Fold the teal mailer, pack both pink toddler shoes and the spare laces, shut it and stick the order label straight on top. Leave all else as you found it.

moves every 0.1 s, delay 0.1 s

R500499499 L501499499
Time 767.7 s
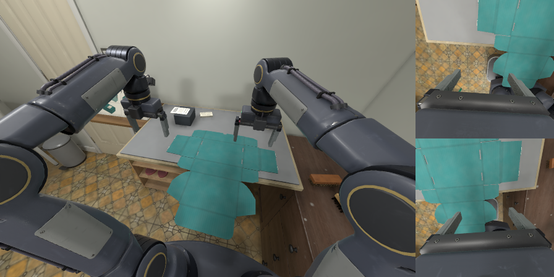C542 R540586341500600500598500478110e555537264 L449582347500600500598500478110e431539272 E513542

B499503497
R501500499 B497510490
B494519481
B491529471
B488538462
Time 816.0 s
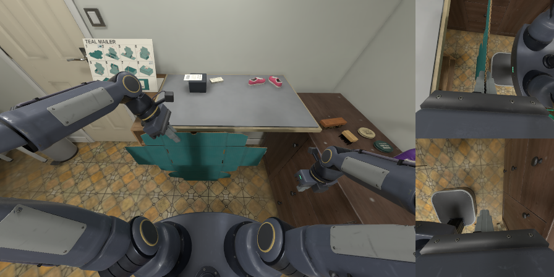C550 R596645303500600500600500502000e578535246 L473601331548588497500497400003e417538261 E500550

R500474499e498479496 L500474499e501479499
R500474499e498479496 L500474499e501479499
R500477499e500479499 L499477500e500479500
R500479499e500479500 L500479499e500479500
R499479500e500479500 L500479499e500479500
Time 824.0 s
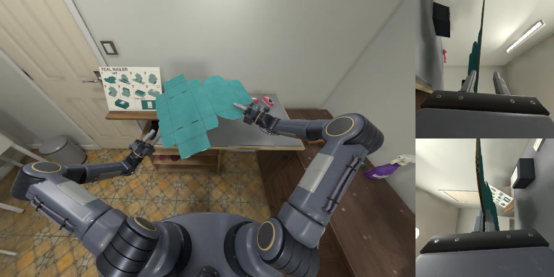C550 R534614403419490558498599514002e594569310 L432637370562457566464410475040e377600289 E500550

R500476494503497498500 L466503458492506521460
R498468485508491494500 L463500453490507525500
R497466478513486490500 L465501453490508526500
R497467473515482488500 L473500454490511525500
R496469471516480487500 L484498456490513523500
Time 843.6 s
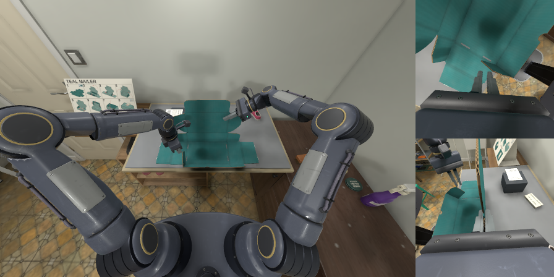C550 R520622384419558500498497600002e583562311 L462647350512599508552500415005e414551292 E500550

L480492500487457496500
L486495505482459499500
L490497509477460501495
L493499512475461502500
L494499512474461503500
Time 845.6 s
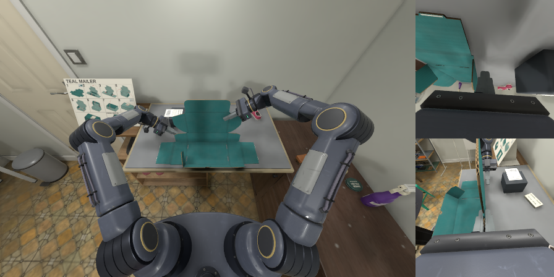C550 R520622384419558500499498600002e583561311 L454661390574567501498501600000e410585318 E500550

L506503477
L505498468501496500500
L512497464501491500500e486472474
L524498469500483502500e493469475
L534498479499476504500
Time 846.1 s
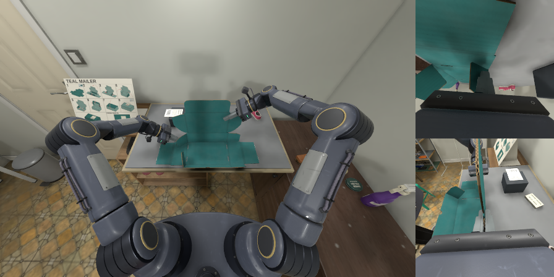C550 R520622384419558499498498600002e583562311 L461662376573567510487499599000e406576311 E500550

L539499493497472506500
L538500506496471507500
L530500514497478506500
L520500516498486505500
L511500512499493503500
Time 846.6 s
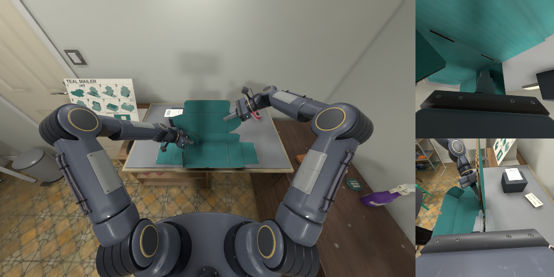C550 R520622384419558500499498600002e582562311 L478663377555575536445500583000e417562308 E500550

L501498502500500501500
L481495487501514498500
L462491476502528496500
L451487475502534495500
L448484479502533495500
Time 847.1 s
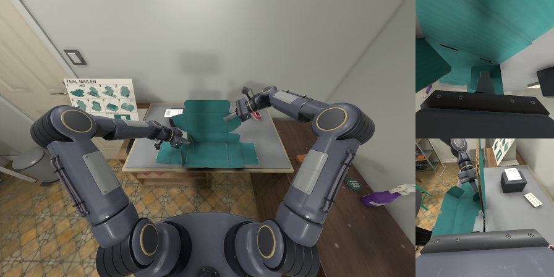C550 R520622384419558501499497600002e583561311 L470660372563574524465500594000e414562306 E500550

L448484478501526496500
L449486475500518497500
L451489469500510498500
L452491466
L451493467
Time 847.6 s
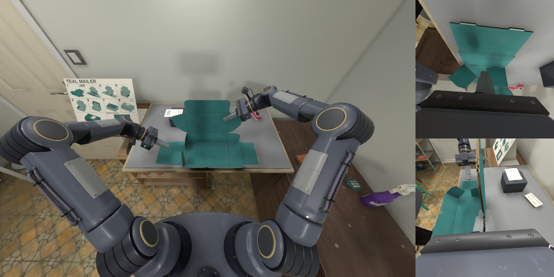C550 R520622384419558500499498600002e583562311 L443653359571570502498499600000e403564298 E500550

L452495474e485500480
L457499484
L466500493499500499500
L482500498
R500501499
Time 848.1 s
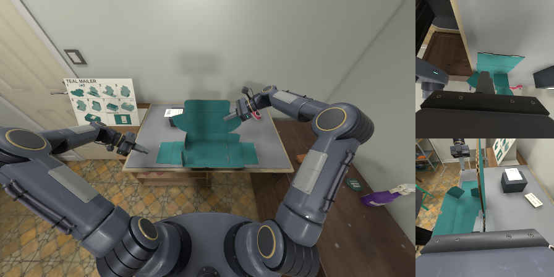C550 R520622384419558500499498600002e583562311 L423651350572569502498500600000e396563288 E500550

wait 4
L501500499
hold
hold
hold
R508497498498499505500 L498506498501501498500
R517493497496500511500 L496512496501501497500
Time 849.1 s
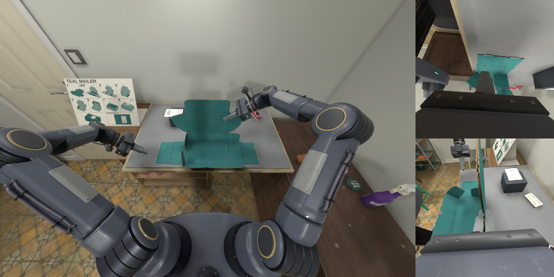C550 R520622384419558500499498600002e583562311 L422652350572569501498500600000e396563289 E500550

R523491498497500514500 L498510497
R522492497498500513500 L502502498500500499500
R514496498498500508500 L514499498
R505500498 L527500499
L532500500
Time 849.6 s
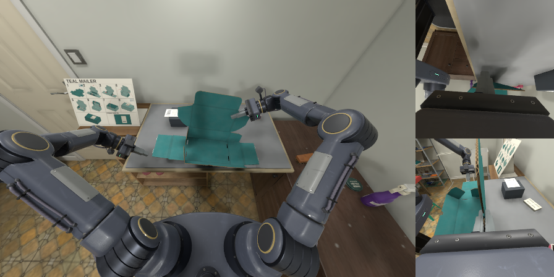C550 R529618384409542497498502600002e590567312 L423656349575567501499500600000e394566290 E500550

R500502498499501500500 L532499499
R490506498499501494500 L527497499500500496500
R479510499499500488500 L522495498501500493540
R477511499499500487500 L516494492507500495540
R483508499499500490500 L513492486514500498540
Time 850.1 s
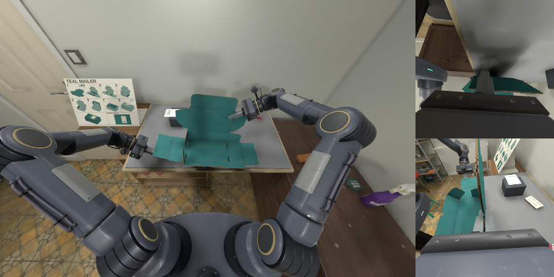C550 R525620384414550497498502600002e586564312 L438655349578563501499499600000e396564291 E500550

R491504498500501495500 L512490483518500499540
L511491484518500500540
L514492486518500501540
L517494488518499501540
L522494489517496502540
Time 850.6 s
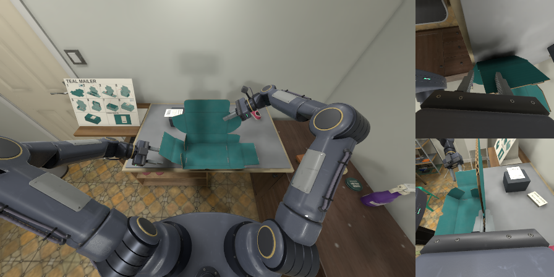C550 R520622384419558497498503600002e582563312 L445651342578559520499470595056e396557278 E500550

L524495490516493503539
L521496492511492503500e495498482
L516497495507491503500e494501487
L514498497505491502500
L514498497504491502500
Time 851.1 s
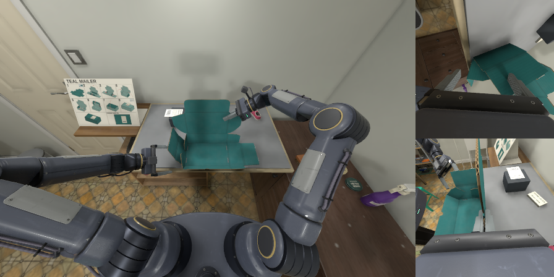C550 R520622384419558497499503600002e582563313 L455649338571556543490447584110e394555268 E500550

L513499500505491502500
L512499498505492503500
L507498495502496502500
hold
hold
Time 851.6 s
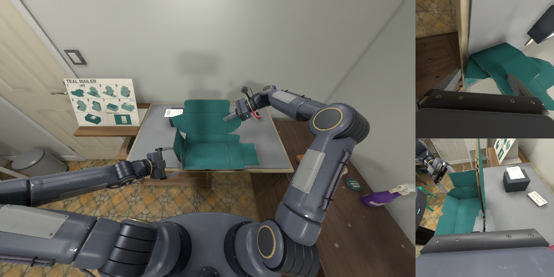C550 R520622384419558497499503600002e583563313 L461649337561555557480441578110e382568261 E500550

hold
L511500493500502499500e515483513
L513499493503499501500e532465522
L510497497505496503500
L507498499505496504500
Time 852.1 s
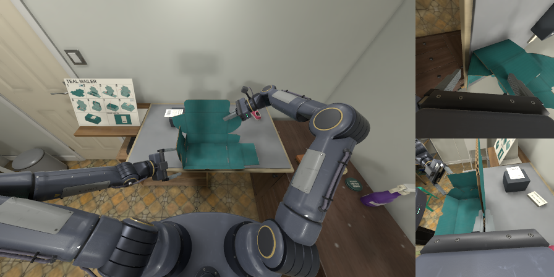C550 R520622384419558497499503600002e582563313 L465649336561554557481440578110e389560265 E500550

L509498497505497503500
L510498496504498503500
L512498500502498503500
L517499510499498503500
L521500520495500503500
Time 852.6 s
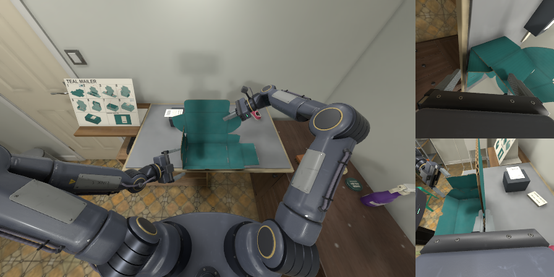C550 R520622384419558497499503600002e582563313 L469648335555553564480434572110e400552274 E500550

L520500528489504503500e517496519
L516502530484507505500e510501517
L513506528480507509500e503510522
L511510521478506515500e507512529
L507514513478503521500e524505533
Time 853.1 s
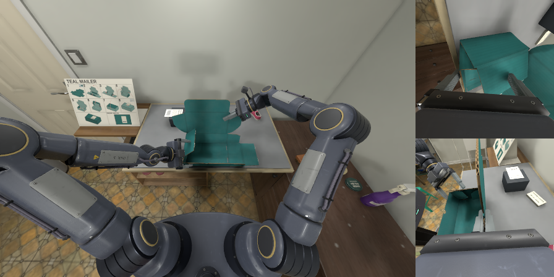C550 R520622384419558498500502600002e582562312 L478649349553571546491450586110e406552285 E500550

L502515504484503526500e535498530
L495516495493509528500e535495521
R499501498 L487515491501519526500e524496513
L482512493505530523500e510501508
L479508498506537520492e498504505
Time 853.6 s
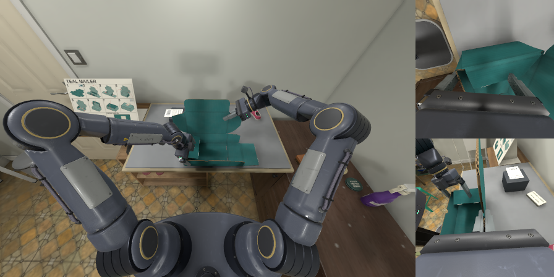C550 R520622384419558498500503600002e582562312 L479655351522594524517472594110e420550297 E500550

L479505503506540519500e494506504
L482503507505541518480e494507505
L487501512505542518500
L492500516504542518500
L493499518504542518500
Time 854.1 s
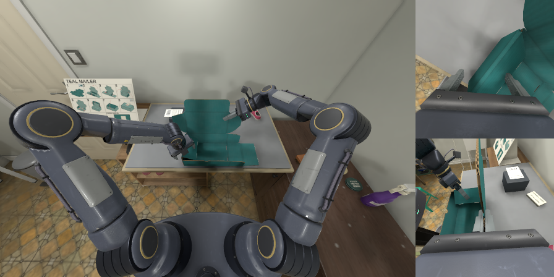C550 R520622384419558498499503600002e582562312 L470657354505596528586482548090e419553298 E500550

L496502518505535515486
L499511514507517509500
L499517512508504504500
L498521513508500502500
L496520512507499502460
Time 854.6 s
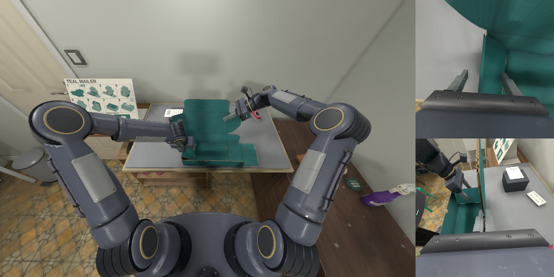C550 R520622384419558499500502600002e582562312 L470659363501593537600499501076e419556304 E500550

L494514506504498502460
L489510503501498503460
L487509500499498504460
L489508500499498504490
L489508500499498503490
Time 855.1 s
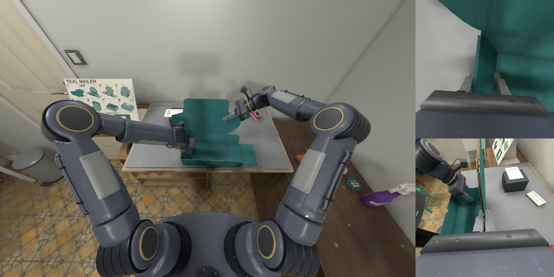C550 R519622384418558499501503600002e582562312 L471662366503590543600497500043e421558307 E500550

L491507500499498503490
L491507500499498503490
L492506500500498503490
L493505500500498503490
L493504500500498503490
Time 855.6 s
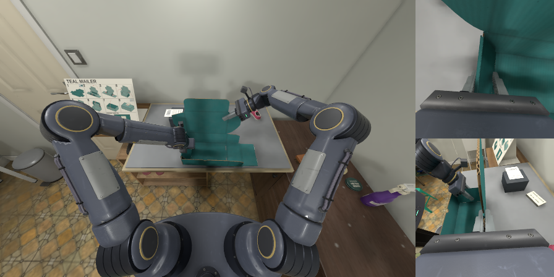C550 R519622384418558499501503600002e582562312 L471662366502590543600497501035e421558306 E500550

L494503500500499503490
L494502500500499503490
L495502500500498503490
L495502500500498502490
L496502500500498502490
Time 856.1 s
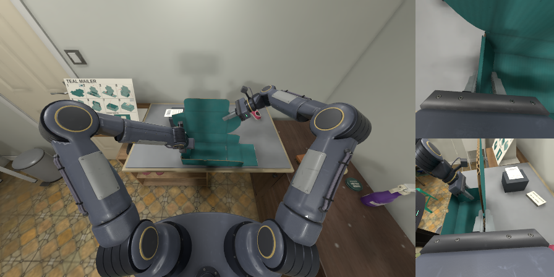C550 R519622384418558499501503600002e582562312 L470662366502590543600498501029e421557306 E500550

L496502500500498503490
L497502500500499503490
L498502500500499502490
L498502500500499502490
L499502500500498502490
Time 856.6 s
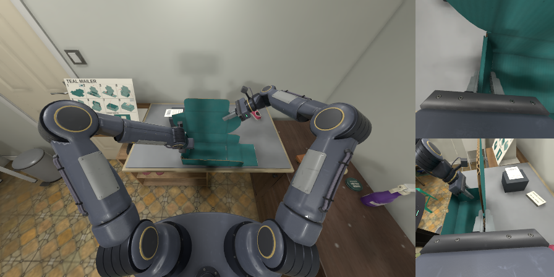C550 R520622384418558499501503600002e582562312 L469662366501590543600498501023e421557306 E500550

L499501500500498502490
L499501500500499502490
L499501500500499502490
L500502500500499502490
L500502500500498502491
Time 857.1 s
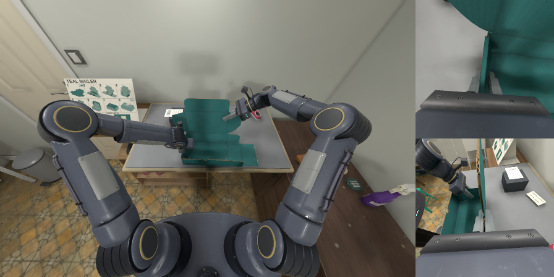C550 R520622384418558499501503600002e583562312 L469662366501590543600498501018e421557305 E500550

L500500500500498502491
L500497500500499502492
L500496500500499502492
hold
L501498501501499501493
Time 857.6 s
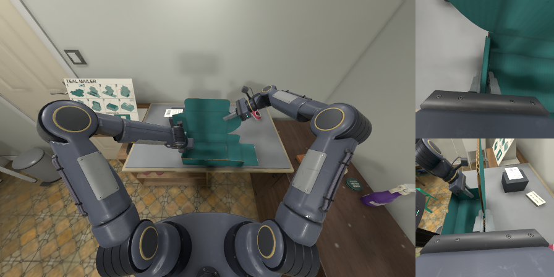C550 R520622384418557499500502600002e583562312 L469661365500591542600499501015e421557305 E500550

L501498501501499501493
L501497501501499500495
L501497501501499500495
hold
hold
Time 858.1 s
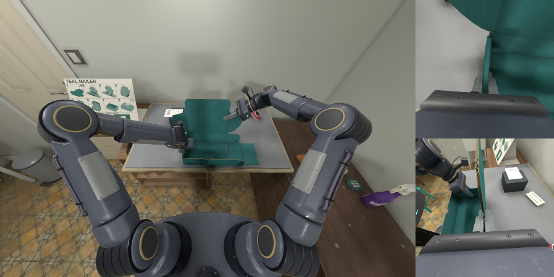C550 R520622384418557499500502600002e583562312 L469661365499591542600500501009e421557305 E500550

L501507500501499500508
L501516500
L500519500
L500524500
L500522500500498500508
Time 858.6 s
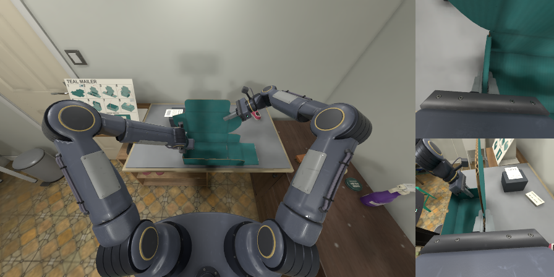C550 R520622385418558500500501600002e582562312 L469664366500590543600500501010e422558308 E500550

L500518498
L500517499
hold
L500515500
hold
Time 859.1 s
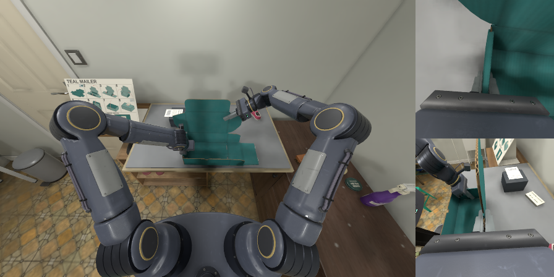C550 R521622385418558499500501600002e582562313 L469667366500591541600500501010e422560310 E500550

L500514500
hold
L500515500
hold
L500515501
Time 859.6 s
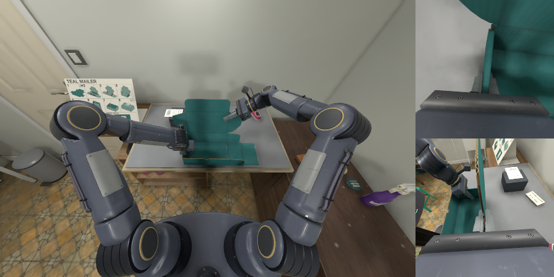C550 R520622385418558499500501600002e582562313 L469667366499592540600500502010e422560310 E500550

hold
hold
L500515501
hold
L500516501
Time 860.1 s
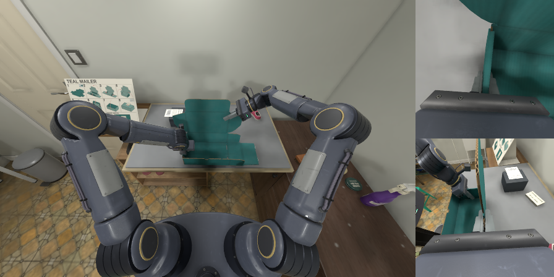C550 R520622385418558499500501600002e582562313 L469667366499592540600500502010e422560310 E500550

L500517501
hold
hold
hold
hold
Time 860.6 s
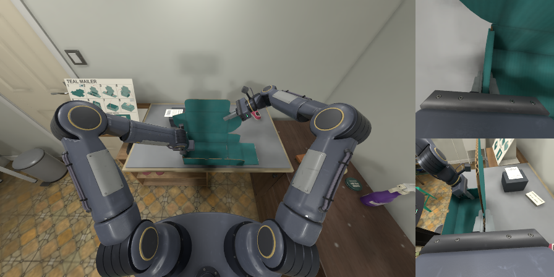C550 R520622385418558499500501600002e582562313 L469667366499592540600500502010e422560310 E500550

hold
hold
hold
hold
hold
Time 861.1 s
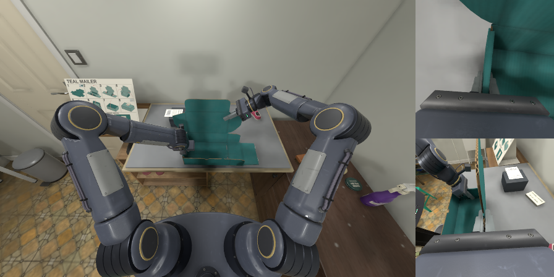C550 R520622385418558499500501600002e582562313 L469667366499592540600500502010e422560310 E500550

hold
hold
hold
hold
hold
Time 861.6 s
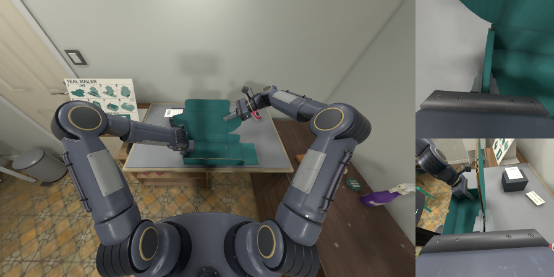C550 R520622385418558499500502600002e582562313 L469667366499592540600500502010e422560310 E500550

L499512501504500500490
L499508501
L498504501
L497500501
hold
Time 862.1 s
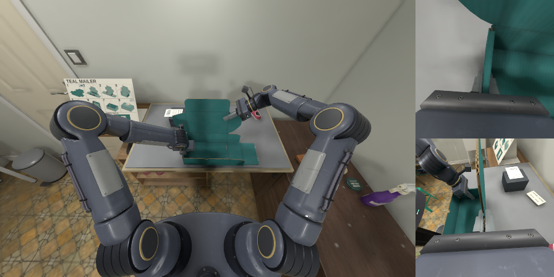C550 R520622384418558498500503600002e582562312 L469667365499592540600500502009e422560309 E500550

hold
L498499501
hold
hold
hold
hold
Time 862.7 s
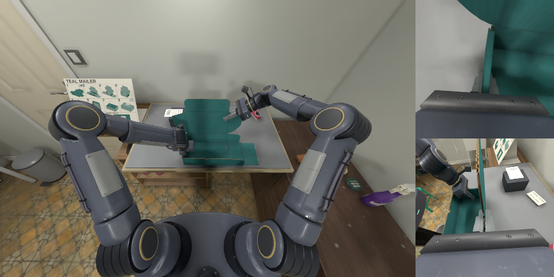C550 R520622384418558498500503600002e582562312 L469667365500592540600500502009e422560309 E500550

L498502501503499500508
L498504501
L498506501
L498508501
L498510501
L498512501
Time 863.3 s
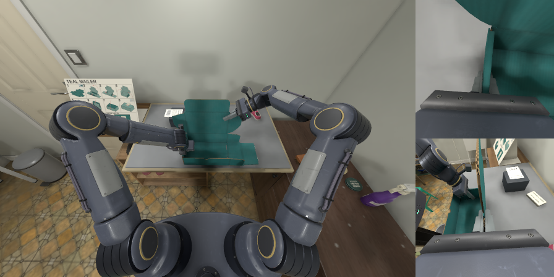C550 R520622384418558498500503600002e582562312 L469668365500592540600500502010e422560309 E500550

hold
hold
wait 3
L497505501504500500490
L497499501504500500526
L498497501
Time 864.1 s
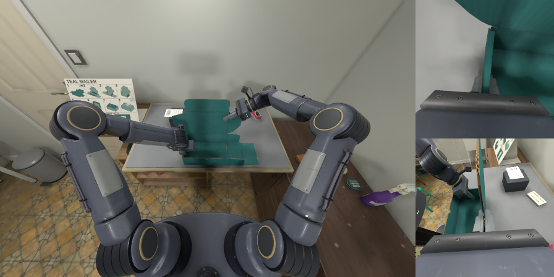C550 R520622384418558498500503600002e582562313 L468667365500592540600500502010e422560309 E500550

hold
hold
hold
hold
hold
